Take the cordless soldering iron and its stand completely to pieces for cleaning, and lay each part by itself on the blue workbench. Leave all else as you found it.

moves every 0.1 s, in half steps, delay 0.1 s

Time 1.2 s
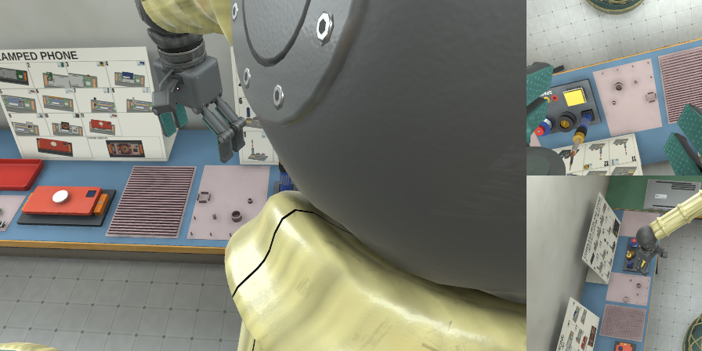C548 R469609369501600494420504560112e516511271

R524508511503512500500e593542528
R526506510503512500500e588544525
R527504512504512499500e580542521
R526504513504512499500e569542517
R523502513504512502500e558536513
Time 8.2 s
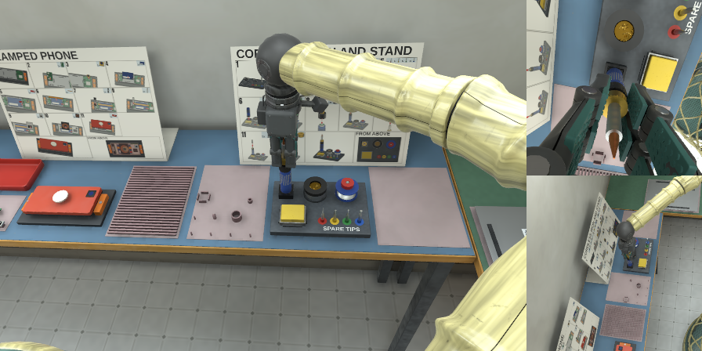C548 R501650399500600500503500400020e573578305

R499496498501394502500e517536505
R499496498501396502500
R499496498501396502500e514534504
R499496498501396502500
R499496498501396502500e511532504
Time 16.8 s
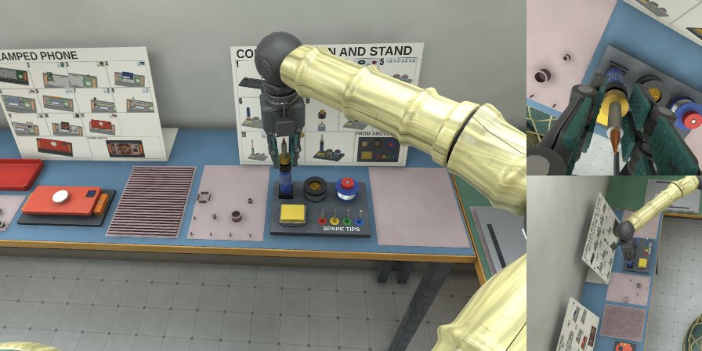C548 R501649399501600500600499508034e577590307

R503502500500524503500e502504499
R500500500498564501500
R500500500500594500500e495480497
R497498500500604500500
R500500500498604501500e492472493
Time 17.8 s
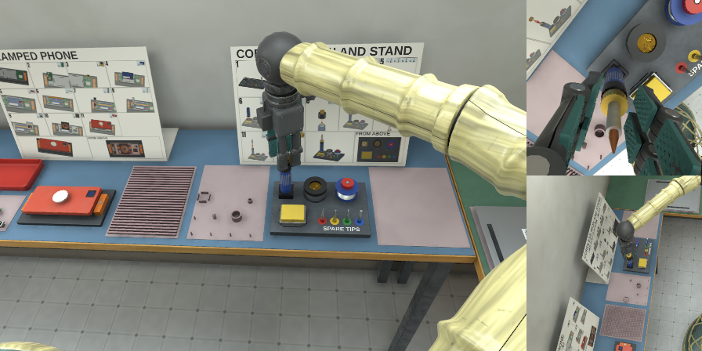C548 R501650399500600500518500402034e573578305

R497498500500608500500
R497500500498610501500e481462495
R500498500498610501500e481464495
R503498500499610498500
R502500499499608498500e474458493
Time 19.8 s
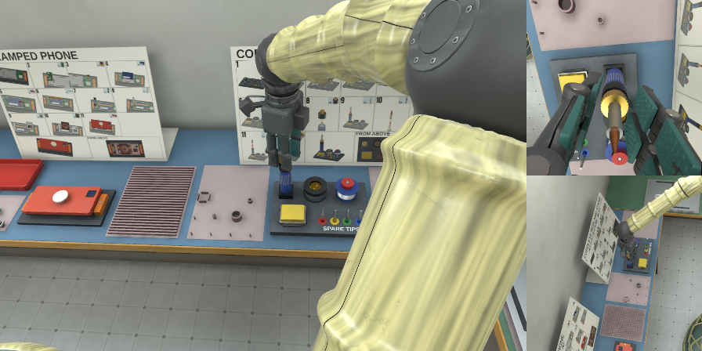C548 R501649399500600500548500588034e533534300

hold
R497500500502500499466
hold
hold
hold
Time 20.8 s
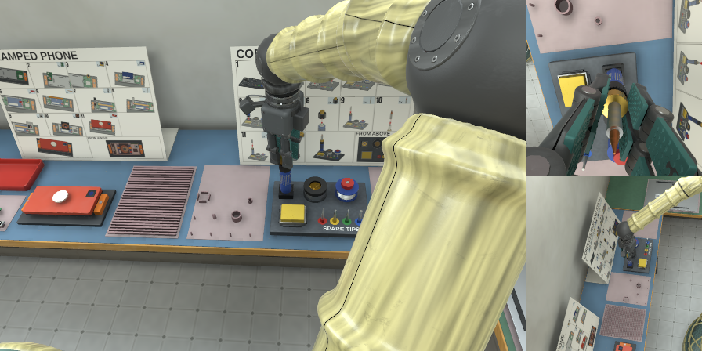C548 R501650399500600500542500591020e536535300

R500498500500392500500e571546503
R499498498500390500500
R499498498500390500500e565550505
R499498498501390502500
R499498498501392502500e556554507
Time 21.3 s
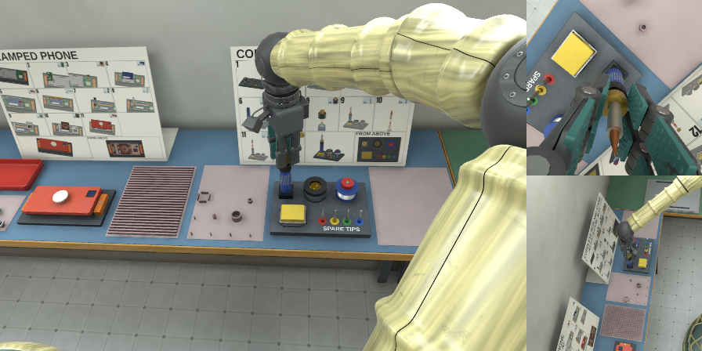C548 R501650399500600500447500585020e553548301

R499498498500392500500
R499498498500390500500e546552507
R499498498501390502500
R499498498501390502500e538550506
R499498498500390500500
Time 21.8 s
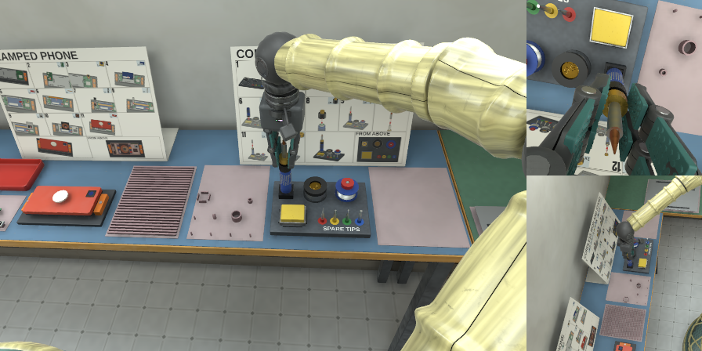C548 R501650399500600500400500499020e564561302

R499498498500390500500e532548508
R499496498500390500500
R499496498501390502500e526546507
R499496498500390500500
R499496498500390500500e521542507
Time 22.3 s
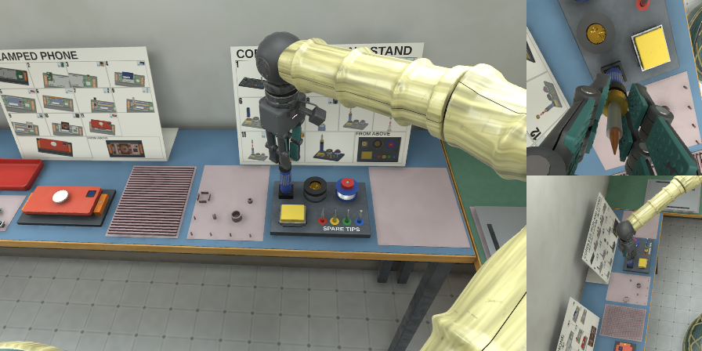C548 R501650399500600500449500414020e571573304

R499496498501392502500
R499496498501394502500e518538504
R499496498501394502500
R499496498501394502500e514534504
R499496498503394500500e514534504
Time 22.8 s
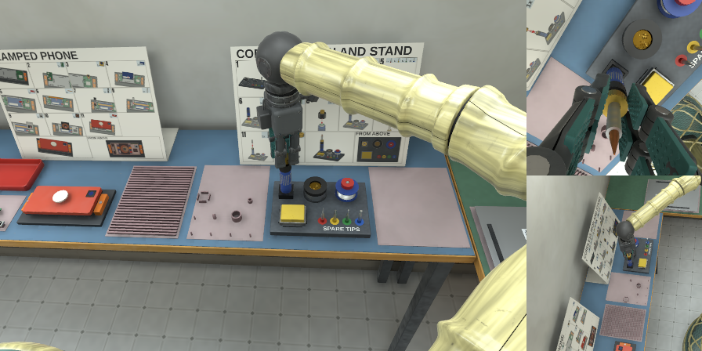C548 R501650399500600500544500410020e575583306

R499496498503396500500e514534504
R499496498501396502500
R499496498501396502500e509532505
R499496498501398502500
R499496498501426502500
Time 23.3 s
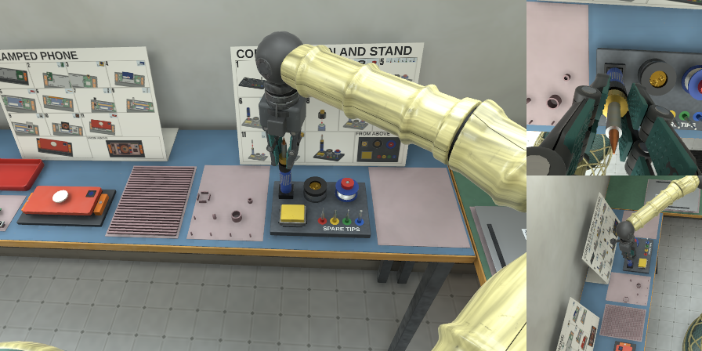C548 R501650399500600500599500486020e578591307

R499496498500468500500
hold
hold
R499496498498500501515
R499496498500500500514e503508500
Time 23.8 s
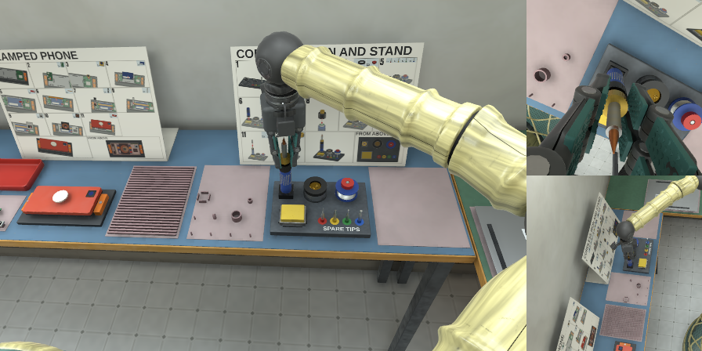C548 R501650399500600500600500509020e578591307

Re503508500
hold
R500502500498512501500
R500500500498552501500
R500498500500586500500e493474495
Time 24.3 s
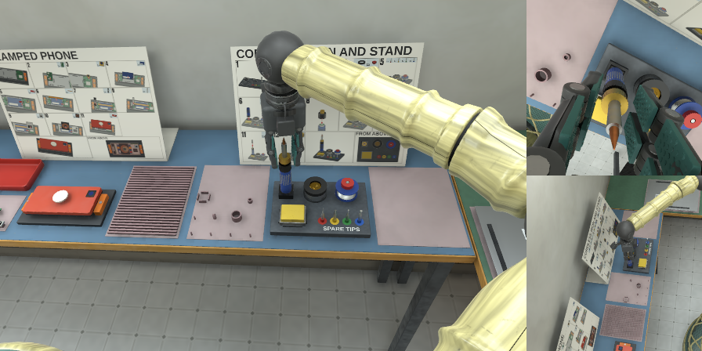C548 R501649399500600500600500501034e578590307

R500498500500602500500e493474495
R500500500498604501500e492474496
R500500500497604500500e491470495
R499500498499604498500e488468494
R497498500500604500500
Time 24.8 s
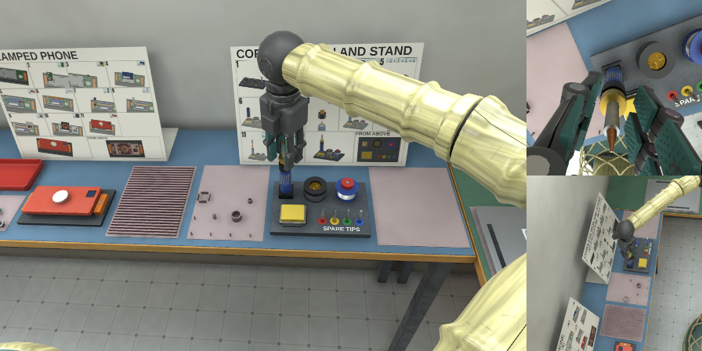C548 R501649399500600500560500420034e575583306

R500498500500604500500e489468493
R500498500500606500500
R500500500497608500500e485464494
R499500498497608500500e483466495
R500500500500608500500
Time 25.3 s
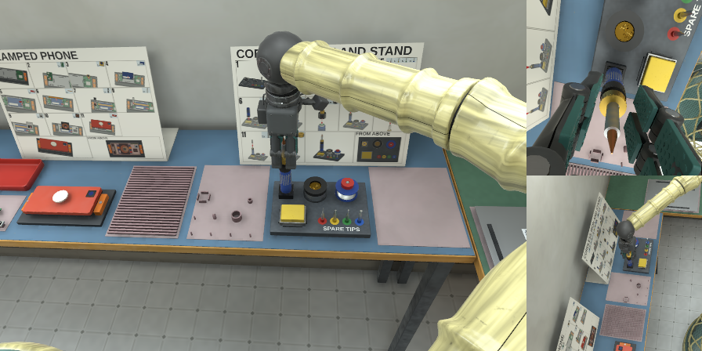C548 R501649399500600500466500406034e571573304

R500500500500610500500e478458492
R498496501500610500500e477460493
R498498501499608498500
R500500500497608500500e472456494
R499498498498608501500
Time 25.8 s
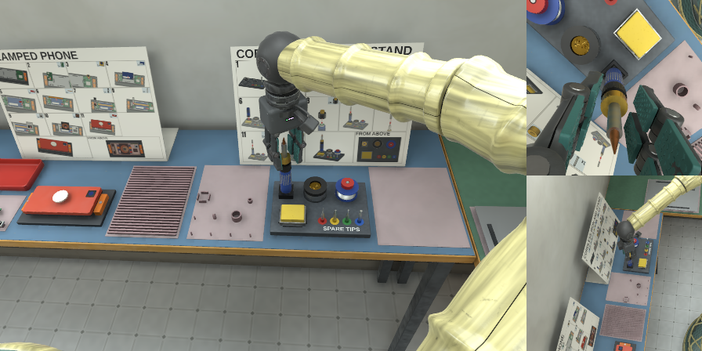C548 R501649399500600500402500479034e564561302

R502498499500610500500e468456492
R500500500499610498500
R498500501500608500500e459454494
R500498500500608500500
R502498499500608500500e451452493
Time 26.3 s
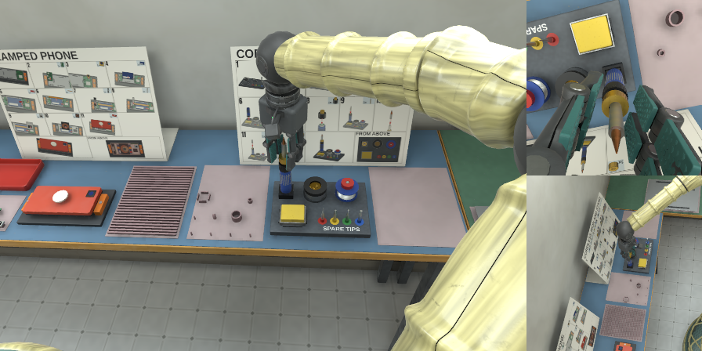C548 R501649399500600500431500572034e554549300

R500498500499610498500
R498500501498610501500e442454495
R498500501500608500500e441456496
R502500499500606500500
R500498500500572500500e453470496
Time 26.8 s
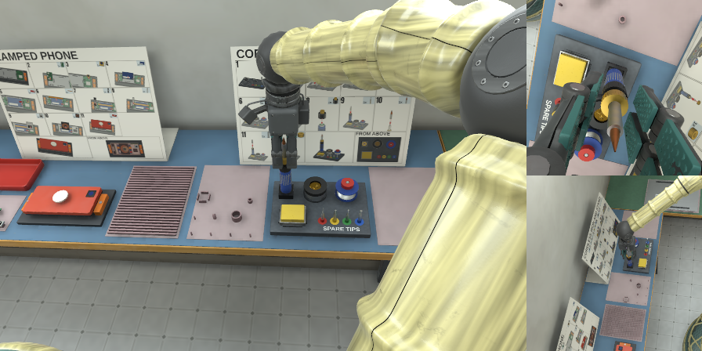C548 R501649399500600500525500597034e537536299

R497498500500530500500
hold
hold
hold
hold
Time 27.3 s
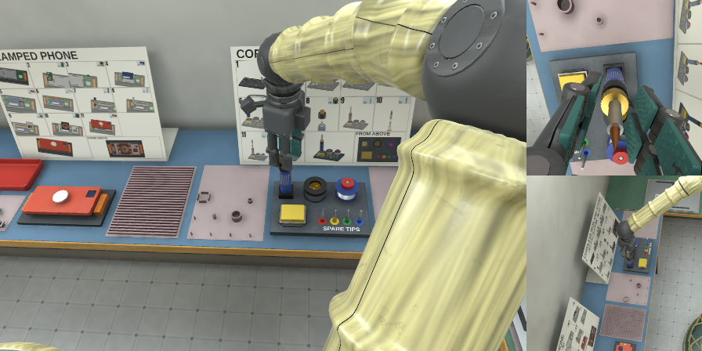C548 R501649399499600500546500589034e535535299

hold
hold
hold
R499498498499500498466
hold
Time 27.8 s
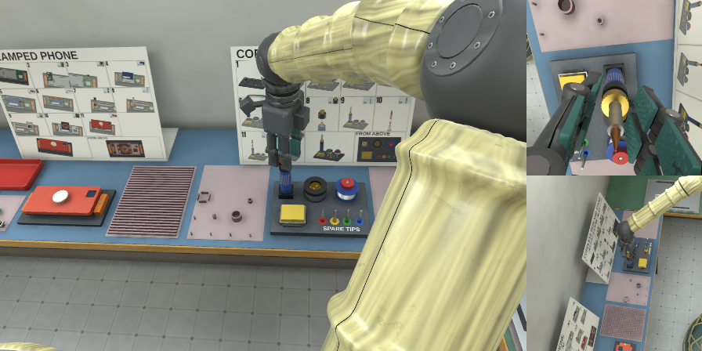C548 R501649399500600500546500589030e535535299

R498500501500500500500
hold
R499500498500482500500
R497500500500440500500e542524502
R499500498501406502500
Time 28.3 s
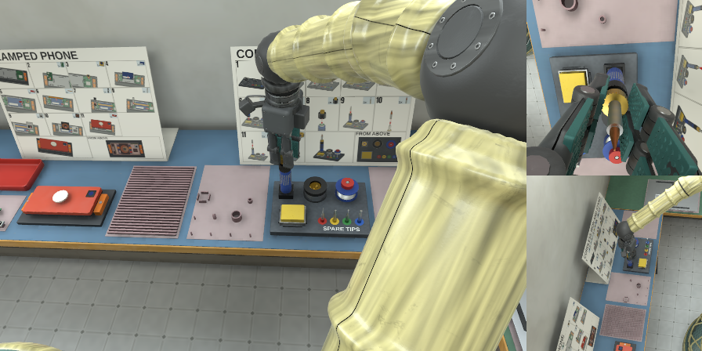C548 R501649399501600500528500596022e538537300

R499498498501392502500e572550502
R497498500501390502500
R497498500501390502500e563554506
R498498497501390502500
R498498497501390502500e553554506
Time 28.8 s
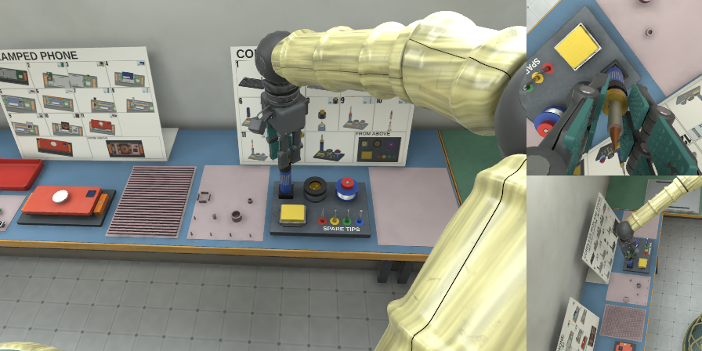C548 R501649399500600500434500575022e554549301

R498498497500390500500
R498498497500390503500e546554507
R498498497500388503500e545556508
R498498497498388501500e539554508
R498498497500390500500
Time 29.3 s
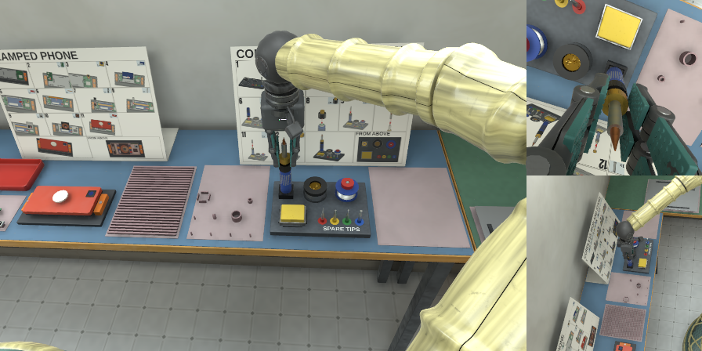C548 R501649400501600500401501483022e565563303

R498498497501390502500e531548507
R500498497500390503500
R500498497498390501500e526546507
R499498498500390500500
R499498498500390500500e521542507
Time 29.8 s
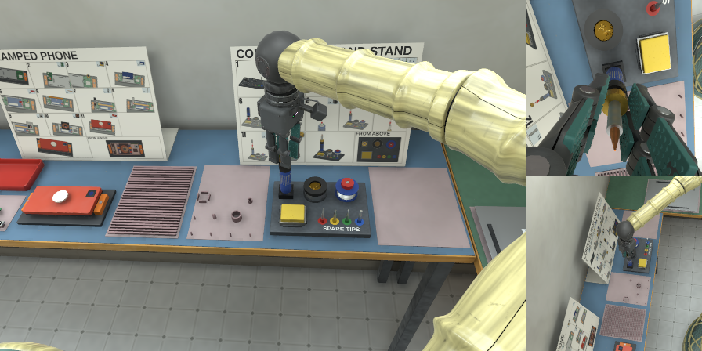C548 R501649399500600500463500407022e571574304

R500498497500390500500
R500498497500392500500e518540506
R499498498500394500500
R500498500501396502500e512534506
R500498500501396502500e512536506
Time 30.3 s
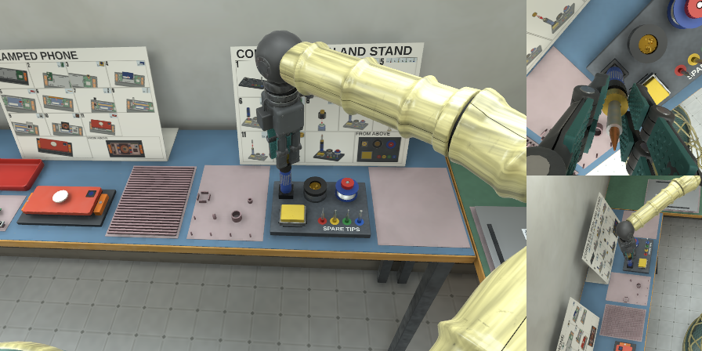C548 R501649399500600500557500418022e575584306

R500498500503396500500e511532504
R500498500503396500500e509530505
R498496501503396500500
R498496501501400502500e508528504
R498496501501434502500
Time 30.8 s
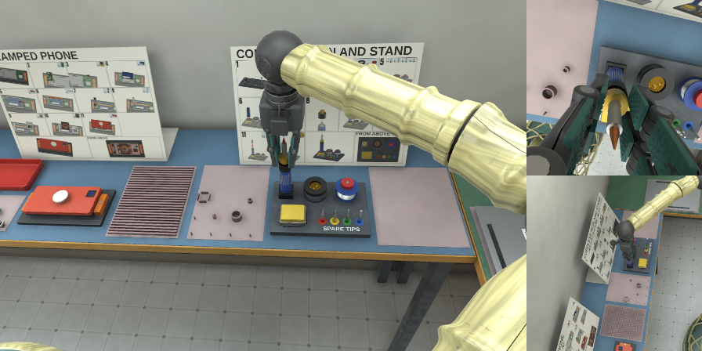C548 R501649399501600500600499500022e577591308

R498496501501474502500
hold
hold
R498498501501502502515
R498498501501502502512
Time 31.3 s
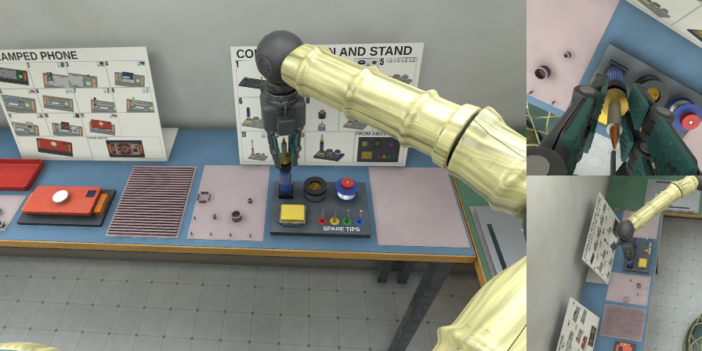C548 R501649399500600500599500511022e578592308

hold
hold
R499500498500520500500
R499498498500560500500e498486497
R497498500500590500500
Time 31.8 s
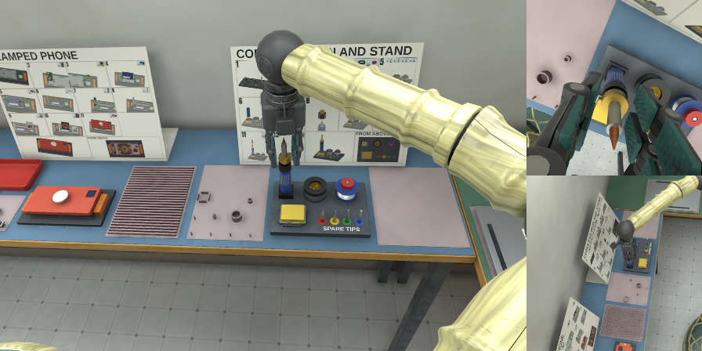C548 R501649399500600500600500491034e578591307

R500500500498602501500e493474495
R500500500498604501500e493476495
R500500500499604498500
R500498500499604498500e488466494
R499498498500606500500e491472495
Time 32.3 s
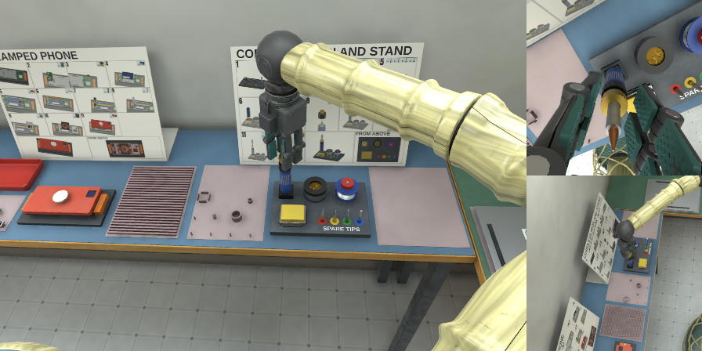C548 R501649399500600500550500413034e575583306

R502500499498608501500
R500498500498608501500e485464494
R498498501499608498500e485466494
R497500500499608498500
R500500500500610500500e481460492
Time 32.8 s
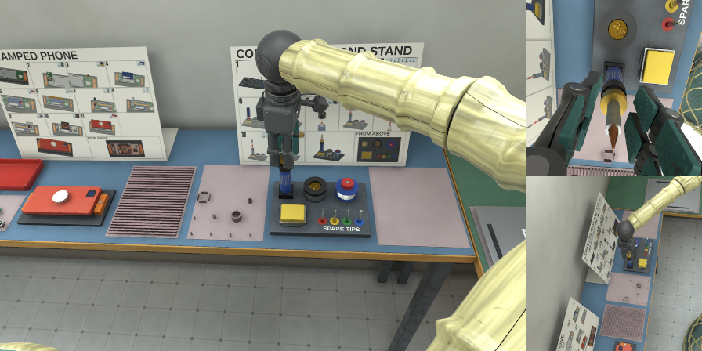C548 R501649399500600500453500412034e571573304

R499498498500610500500
R500498500498608501500e479462493
R500498500498608501500e477460493
R500502500500608500500e472458494
R500498500499608498500e469456493
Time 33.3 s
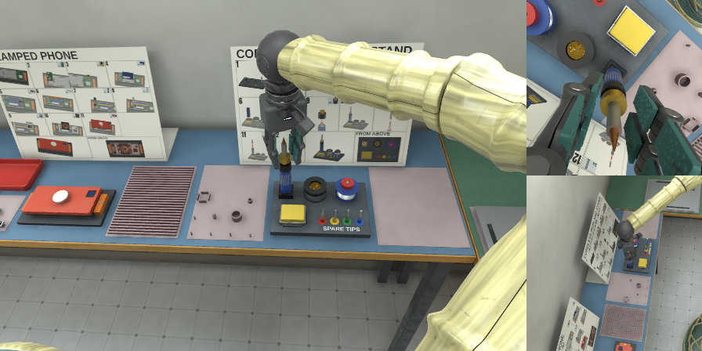C548 R501649399500600500400500493034e565562302

R500498500499608498500
R500500500500608500500e461452492
R499500498500610500500e461454492
R500498500498610501500
R500498500498608501500e449452494
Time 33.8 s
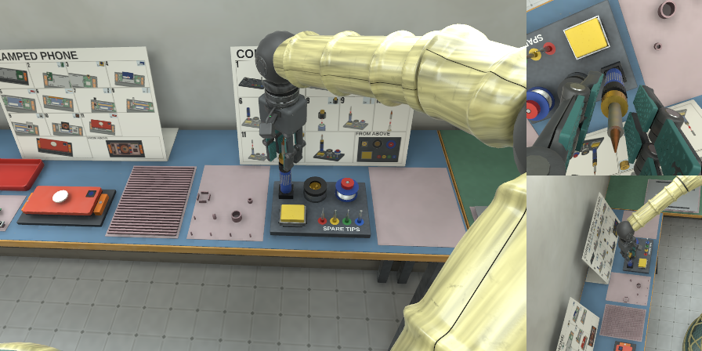C548 R501649399500600500442500581034e554549301

R500498500500608500500e449454494
R500500500499610498500
R500498500499608498500e436452497
R498498501500598500500
R500500500500560500500
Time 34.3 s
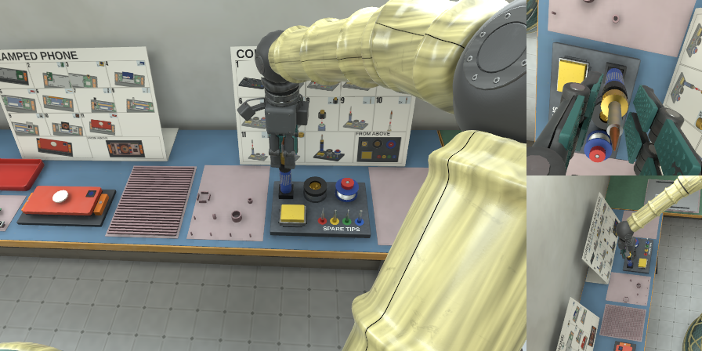C548 R501649399500600500535500594034e538537300

hold
R500500500
hold
R499500498500500500466
R499500498
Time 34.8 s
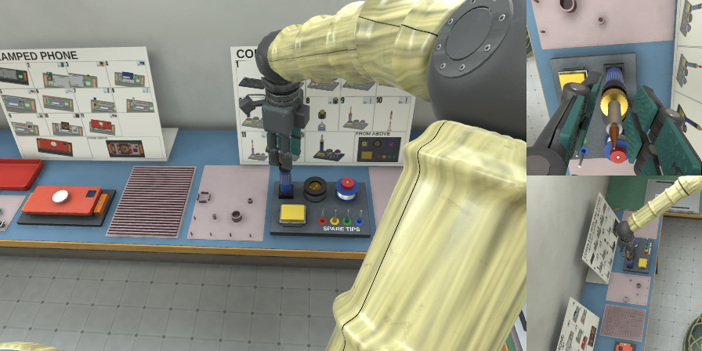C548 R501649399500600500544500590033e536535299

hold
hold
R500500500500490500500
R500500500500450500500e538524500
R499498498500410500500
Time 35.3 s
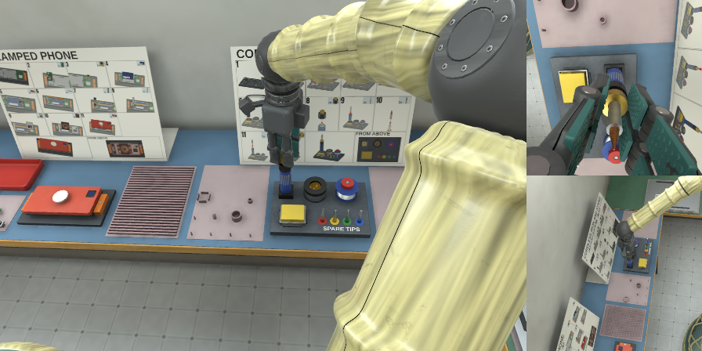C548 R501649399500600500530500596020e539537300

R500498500501394502500e568548502
R499498498501392502500e568552505
R499498498501390502500e562552505
R499498498501390502500e555552505
R499498498500392500500e551552506
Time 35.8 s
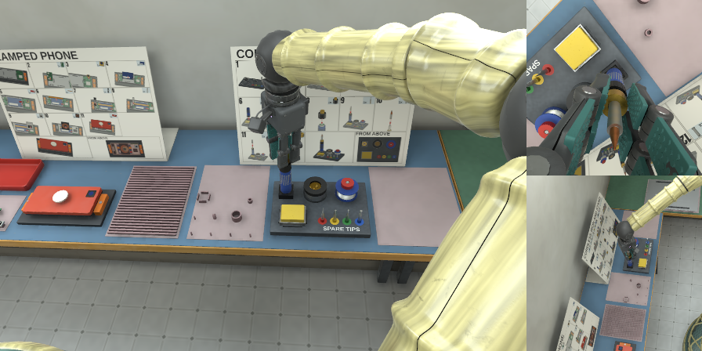C548 R501649399500600500435500576020e555550301

R499498498500392500500
R499498498501392502500e542548505
R499498498501392502500
R499498498501390502500e535550506
R499498498501390502500
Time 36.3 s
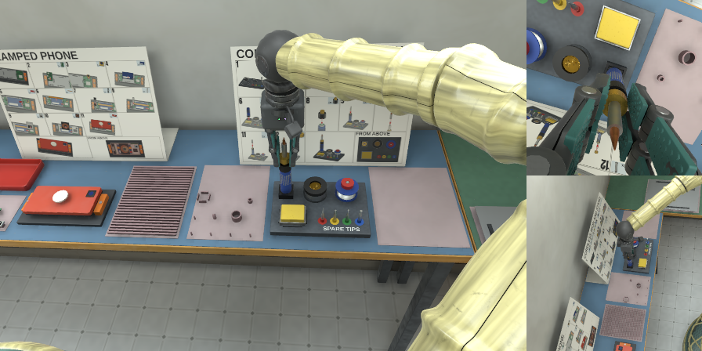C548 R501649399500600500401500485020e565563303

R499498498501390502500e531548507
R499498498501392502500
R499498498501392502500e525544506
R499498498501390502500e523546507
R499498498500390500500
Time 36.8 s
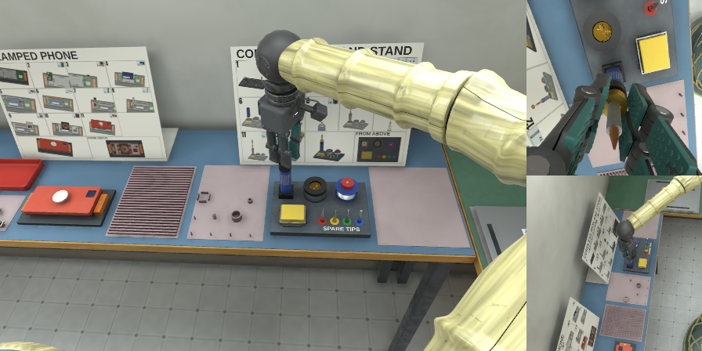C548 R501649399500600500460500408020e572575304

R499498498500392500500e518538506
R499500498501392502500
R500500497501392502500e515538506
R499500498500394500500
R499500498500394500500e511536507
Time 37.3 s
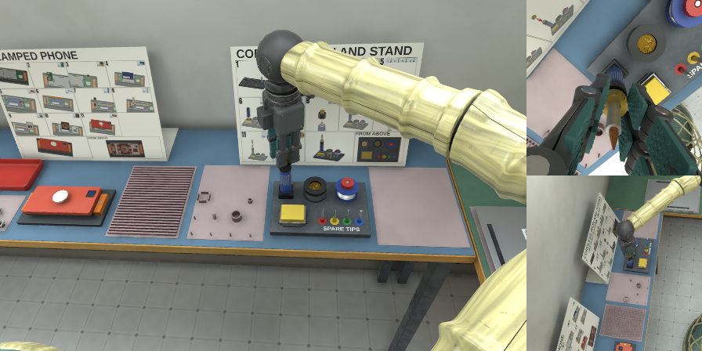C548 R501649399500600500556500417020e575584306

R499500498501396502500
R500500497501396502500e511532504
R499500498502396499500
R499500498502400499500e507528505
R499494498500432500500
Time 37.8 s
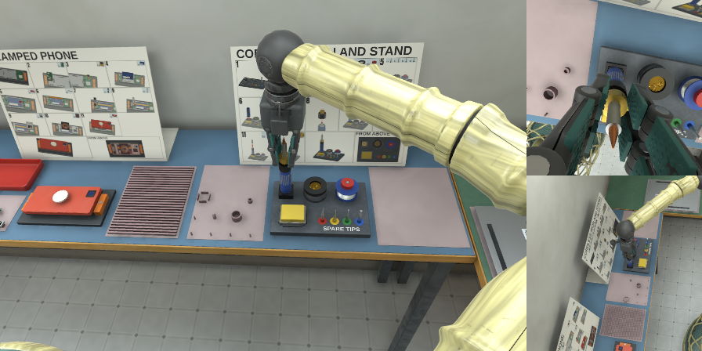C548 R501649399500600501600500498020e578592307

R500490500498472501500
R499488498500494500500
hold
hold
R500500500
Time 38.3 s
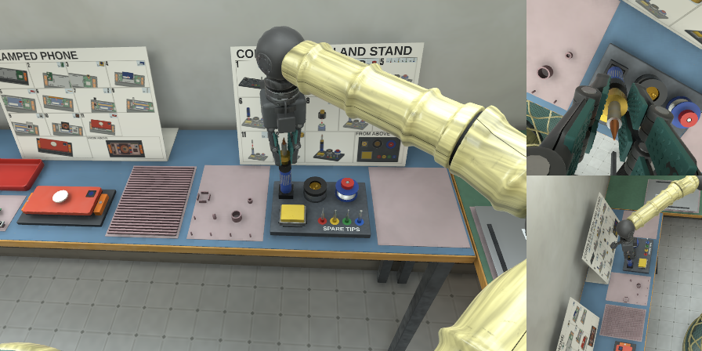C548 R501647399500600500599500511020e578592307

hold
R500496500
R500484500
R500468500
R499452498e493480498
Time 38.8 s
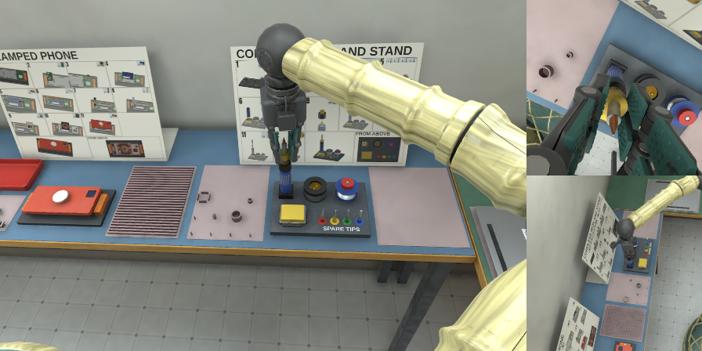C548 R501644399500600500599500511020e578590307

R497442500e492478499
R498436501e490472497
R497436502499506498500e486466498
R484448512499526498500e476468509
R470468526500546500500e465470520
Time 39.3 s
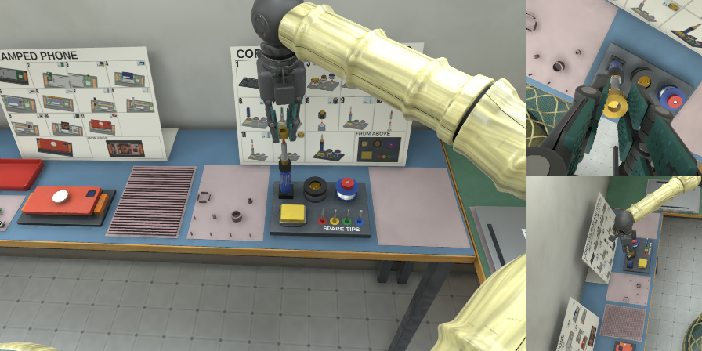C548 R500628400500600500600500503020e574583307

R454512539500562500500e457486536
R447550542500570500500e455498543
R447572542500572500500e456506545
R453578537500572500500e461512541
R461584531500572500500e467518536
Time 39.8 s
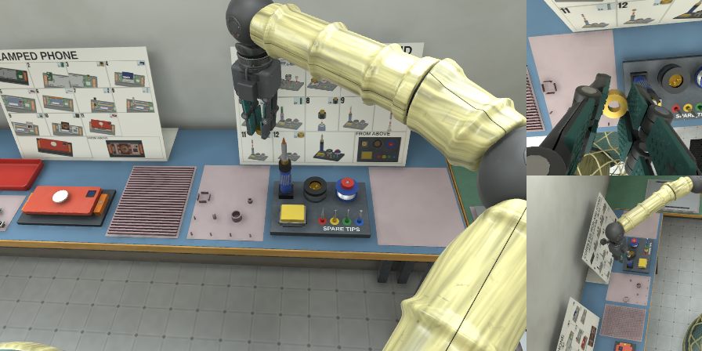C548 R487640411500600499583499444020e562582318

R468590528502572499500e474522531
R476596521503572500500e481522525
R480598513501572502500e485524522
R486598508500574500500e488526520
R491596507500570500500e489526519
